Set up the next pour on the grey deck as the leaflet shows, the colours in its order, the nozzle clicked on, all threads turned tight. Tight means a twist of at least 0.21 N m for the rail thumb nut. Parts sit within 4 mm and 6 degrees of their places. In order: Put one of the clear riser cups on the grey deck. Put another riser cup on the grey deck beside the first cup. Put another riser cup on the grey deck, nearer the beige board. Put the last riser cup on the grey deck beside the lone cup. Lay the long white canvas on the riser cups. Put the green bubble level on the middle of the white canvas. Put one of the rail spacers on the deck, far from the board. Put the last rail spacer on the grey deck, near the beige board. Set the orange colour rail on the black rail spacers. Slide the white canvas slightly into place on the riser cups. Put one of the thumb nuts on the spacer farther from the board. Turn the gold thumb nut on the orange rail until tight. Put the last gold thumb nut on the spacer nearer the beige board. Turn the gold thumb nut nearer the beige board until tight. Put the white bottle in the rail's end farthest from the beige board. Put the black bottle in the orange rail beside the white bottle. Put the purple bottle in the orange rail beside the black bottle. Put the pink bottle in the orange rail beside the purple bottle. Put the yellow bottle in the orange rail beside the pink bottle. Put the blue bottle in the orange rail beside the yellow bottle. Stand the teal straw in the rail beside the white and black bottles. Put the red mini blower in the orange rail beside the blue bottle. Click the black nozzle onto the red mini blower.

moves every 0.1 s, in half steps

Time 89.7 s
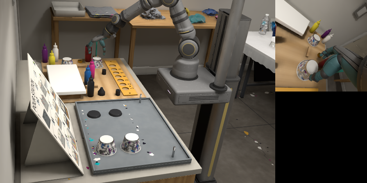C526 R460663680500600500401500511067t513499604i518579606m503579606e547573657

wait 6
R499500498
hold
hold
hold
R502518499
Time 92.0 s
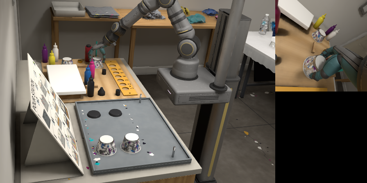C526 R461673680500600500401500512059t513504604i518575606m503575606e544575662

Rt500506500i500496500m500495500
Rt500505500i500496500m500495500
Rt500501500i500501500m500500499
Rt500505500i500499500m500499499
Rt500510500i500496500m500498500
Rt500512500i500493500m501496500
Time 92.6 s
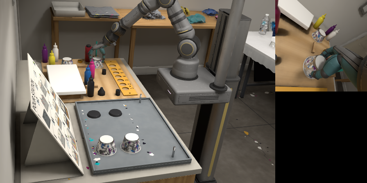C526 R461673680500600500401500512052t513508604i518573606m503573605e544575662

R498494501
R498470501i499492500m500494499
R498438501
R499400496
R497372488500498500500t501511499
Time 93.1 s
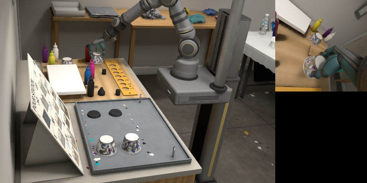C526 R460663680500600500401500511051t513509605i518572606m503572605e546573658

R492362469500494500500
R487366445500488500500
R481394413500482500500
R476426385500476500500
R474458364500474500500
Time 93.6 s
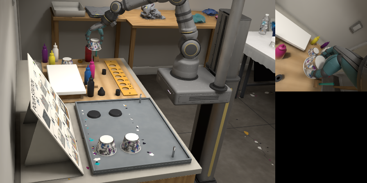C526 R457642666499600500400499501050t513509605i517572606m503572605e555568651

R475478351500472500500
R482490346499472498500
R486494344499472498500
R492496344500470500500
R497496344500472500500
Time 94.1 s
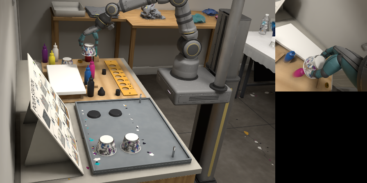C526 R454640636500600500402500482050t513509605i517572606m503572605e554569646

R503496344498472501500
R507498344498472501500t499510499
R514498344498472501500
R518498344500472500500
R523496347500472500500
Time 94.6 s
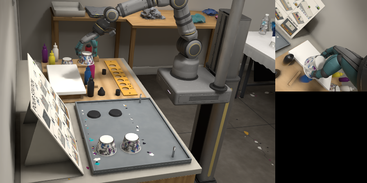C526 R456639606500600500407500464050t512509605i517572606m503572605e552570639

R528496347500470500500
R530496348498470501500
R535496349498470501500e492518452
R540496351498470501500
R544496351500470500500
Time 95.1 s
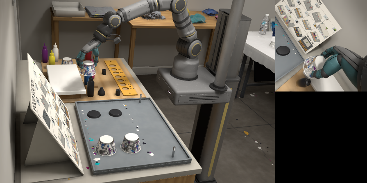C526 R463639576500600500415500447050t512509605i517572606m503572605e550574631

R547502352500468500500
R547512357500468500500
R544542373498470501500
R539574392498474501500
R529608426498482501500
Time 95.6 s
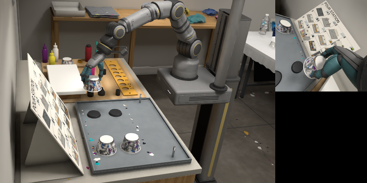C526 R471645551500600500428500431050t512509605i517572606m503572605e547580621

R517626455
R507620480
R504600494
R500564500500498500500
hold
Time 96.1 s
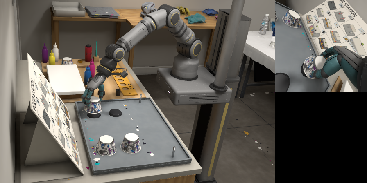C526 R473665546500600500430500429050t512509605i517572606m503572605e543586616

R499512503
Rt501510499i500494500m500496500
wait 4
R499498503
hold
hold
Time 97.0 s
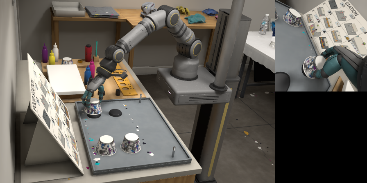C526 R473666547500600500430500428050t512509605i518572606m503572605e542587616

R504502505497500499500
R507510506
R507520506
R504528505
R501528502
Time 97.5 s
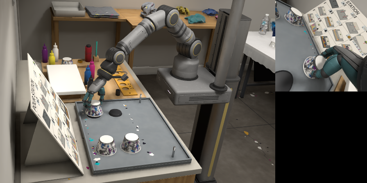C526 R474669547500600499430500428050t512509605i518572606m503572605e542587616

R499522503
R499512503499500498500
hold
hold
hold
Rt501508500i500495500m500497500
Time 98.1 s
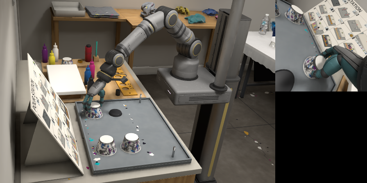C526 R474671547501600499430500428050t512509605i518572606m503572605e541588616

Rt500503500i500498500m500499500
Rt500499500i500501500m500501500
Rt500499500i500502500
Rt500498500i500502500m500502500
Rt500498500i500502500m500503500
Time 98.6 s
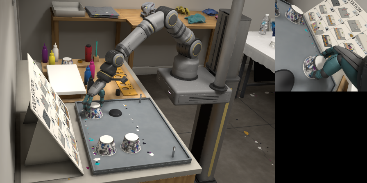C526 R474671547501600499430500428054t513507605i518574606m503573606e541588616

Rt500493500i500505500m500506500
Rt500493500i500506500
Ri500503500m501503500
hold
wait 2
R500494500
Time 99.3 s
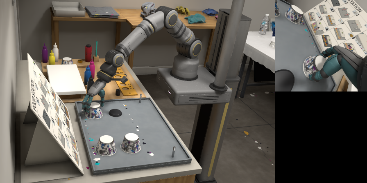C526 R474671547501600499430500428067t512499605i518579606m504579606e541588616

R500468500
R499434503
R493396516500504500500
R486378531500508500500
R472388565500514500500
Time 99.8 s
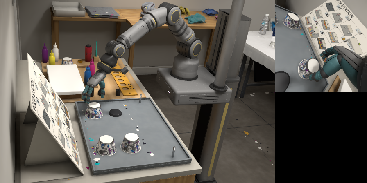C526 R473659548501600499429500429067t512499605i518579606m504579606e544584618

R458412596500520500500
R447448622500526500500
R440472638500530500500
R438490643500530500500
R437496645502532499500
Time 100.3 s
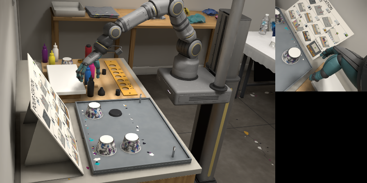C526 R464648570500600498419499442067t512499605i518579606m504579606e547577628

R438500647502532499500
R438500647502532499500
R437500645500532500500
R437500645500530500500
R437500645500530500500
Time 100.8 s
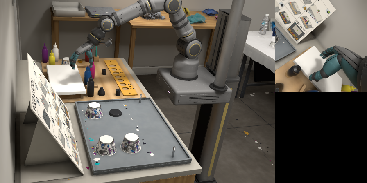C526 R452648598500600499408500460067t512499605i518579606m504579606e545575635

R437500645500532500500
R437500645502532499500
R437500645502532499500
R437500645502532499500
R437500645501532502500
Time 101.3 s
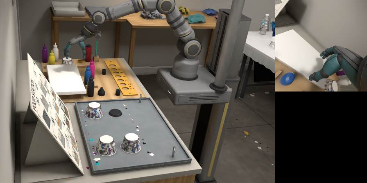C526 R439648626501600499402500480067t512499605i518579606m504579606e539578641

R437500645501532502500
R437500645501532502500
R439500645500530500500
R440506642500530500500
R446534629501528502500
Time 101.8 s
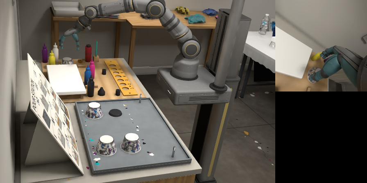C526 R427648654501600499400501501067t512499605i518579606m504579606e530586648

R454562606501524502500
R470584570
R483584539
R493562516
hold
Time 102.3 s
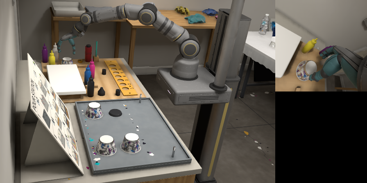C526 R421661668500600499401500511067t512499605i518579606m504579606e522596653

hold
hold
hold
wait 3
R501500497
hold
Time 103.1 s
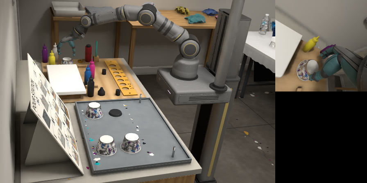C526 R421663668500600500401500512067t512499605i518579606m504579606e522597653

hold
hold
hold
R504516500
R506536500
R506554500
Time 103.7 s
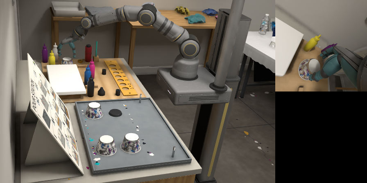C526 R422666668500600500401500511067t512499605i518579606m504579606e522597653

R504560500502502499500
R503548501
hold
R500510500500500500500
hold
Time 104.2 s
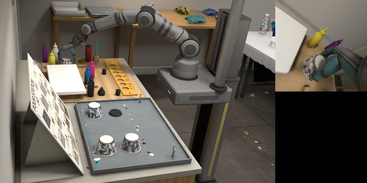C526 R422673668500600500401500512067t512499605i518579606m504579606e521599653

hold
hold
Rt500504500i500497500m500495500
hold
Rm500495500
Rt500503500i500497500m500495500
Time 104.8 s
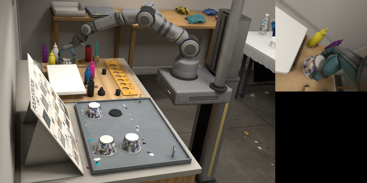C526 R422673668500600500401500512059t513503605i518576606m504574606e520599653

Rt500504500m500495500
Ri500497500m500495500
Rt500499500i500497500m500499500
hold
Ri500497500
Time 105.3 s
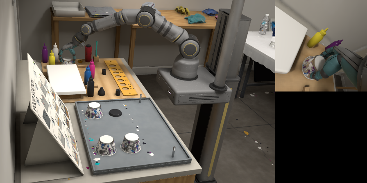C526 R422673668500600500401500512056t513503605i518572606m504571606e521599653

Rt500499500i500497500
Ri500497500
Rt500502500i500501500m500499500
Rt500507500i500499499m500497499
Rt501512500i500496499m500496499
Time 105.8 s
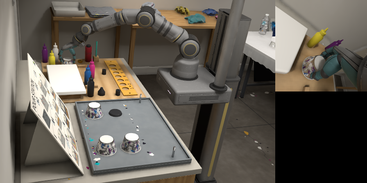C526 R422673668500600500401500512054t513504605i518571605m504570605e521599653

R500484500i500494500
R500456500t500511500i500492500m500494500e507486491
R499418498
R502382495500498500500m500494499
R508364482500496500500m500495499
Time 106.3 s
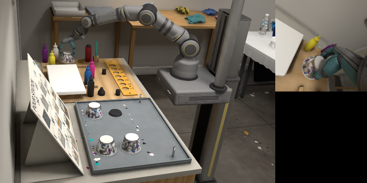C526 R422661667500600500401500512051t513505605i518569606m504568605e522596651

R520360464500490500500
R534378435500484500500
R549408407500478500500
R560440386499474498500
R568468372499470498500
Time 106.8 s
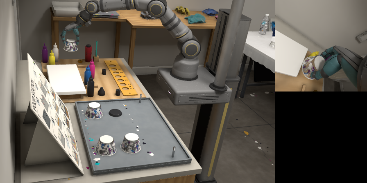C526 R430641652500600500400500500050t513506605i518568606m503568605e532584647

R570484367499470498500
R574492366500468500500
R575496363499470498500
R576496365499470498500
R576496367499470498500
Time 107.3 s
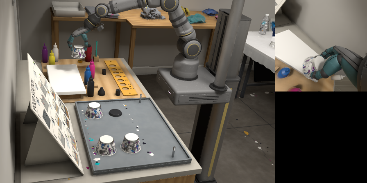C526 R444639626500600500402500479050t513506605i518568606m503568605e544575642

R578496366500470500500
R579496368500470500500
R582496369500470500500
R582496371499470498500
R585496372499470498500
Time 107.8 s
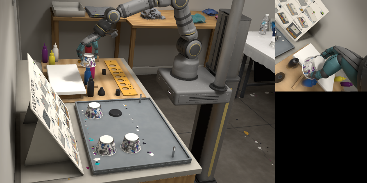C526 R460639600499600500408500460050t513506605i518568606m503568605e553570639

R587496373499470498500
R588498375499470498500
R591496376500470500500
R592496378500470500500
R594498379500470500500
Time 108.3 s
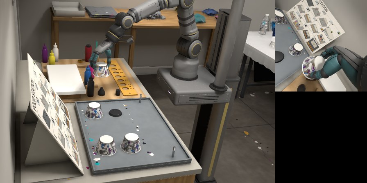C526 R477638576500600500418500443050t513506605i518568606m503568605e559569636

R595506381499470498500
R591528389499472498500
R582558403499476498500
R565592425500480500500
R544620453
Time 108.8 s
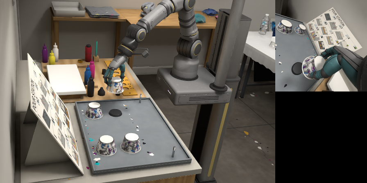C526 R493647556500600501429500430050t513506605i518568606m503568605e560570630

R522624474
R510612492
R504582499497498499500
hold
R499520503
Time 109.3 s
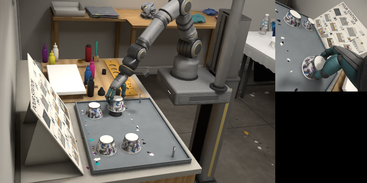C526 R495665554500600500430500428050t513506605i518568606m503568605e555574623

hold
hold
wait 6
R498506501
R500512500
R500524500
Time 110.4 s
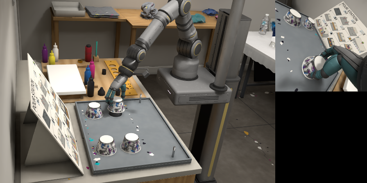C526 R495666554500600500431500428050t513506605i518568606m503568605e554575623

R500530500
R499530503
R499522503
hold
hold
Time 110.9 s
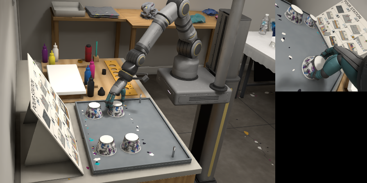C526 R495671554500600500431500428050t513506605i518568606m503568605e553577621

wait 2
Rt500505500i500497500m500498500
Rt500499500i500499500m500499500
Ri500501500m500501500
Rt500499500i500502500m500502500
Rt500498500i500503500m500503500
Rt500497500i500503500m500503500
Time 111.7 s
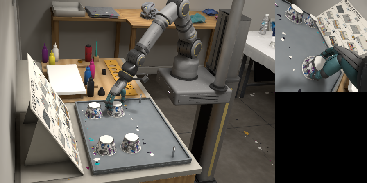C526 R495671554500600500431500428056t512503605i518571606m503571606e553577621

Rt500494500i500508500m500509500
Rt500496500
Rt500499500
Rt500502500
hold
R498498501t500501500
R498482501
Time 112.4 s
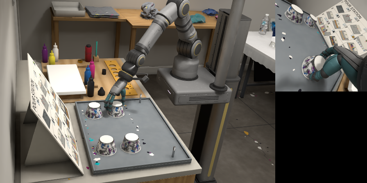C526 R495671554500600500431500428066t512500605i518579606m503579606e553577621

R498454501
R499416503
R497382503500502500500
R493362509497506497500
R485356517494514491500
